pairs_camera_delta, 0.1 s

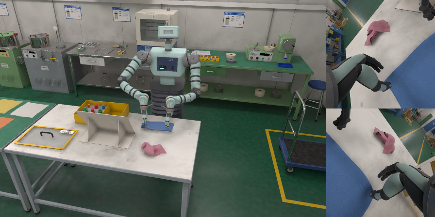R -150 114 2104, 2 73 68, -7 68 -73, 41, tips 12 13 104, 18 66 105, 4 67 105. L 40 134 2077, 4 72 69, 16 -69 71, 40, tips 12 -13 104, 18 -66 105, 3 -66 105. Base. Camera 1232, 1 -87 -50

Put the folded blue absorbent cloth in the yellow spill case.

R: position x=+8 y=-17 z=-1 rotation rx=-2.9 ry=-5.2 rz=-3.6 grip=+3 thumb thumb_x=+0 thumb_y=-2 thumb_z=+0 index index_x=+0 index_y=+1 index_z=+0 middle middle_x=+0 middle_y=+2 middle_z=+0 | L: position x=+12 y=-11 z=-2 rotation rx=-1.7 ry=-0.1 rz=+0.2 grip=+1 thumb thumb_x=+0 thumb_y=+0 thumb_z=+0 index index_x=+0 index_y=+0 index_z=+0 middle middle_x=+0 middle_y=+0 middle_z=+0 | base forward=+0 left=+0 turn_left=+0.0
